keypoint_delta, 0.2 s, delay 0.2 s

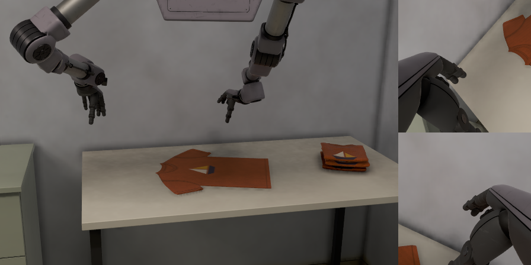R 109 514 2076, -35 84 40, -18 -48 86, 96, tips 15 -12 123, 26 105 124, 5 106 125, -16 106 122, -40 102 103. L -363 466 1771, 0 100 0, -11 0 -99, 96, tips 15 12 123, 26 -105 124, 5 -106 125, -16 -106 122, -40 -102 103. Base. Camera 730, 0 28 96, 100 -1 0

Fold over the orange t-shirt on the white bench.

R526502495517498451503540466 L500500500 B500500500
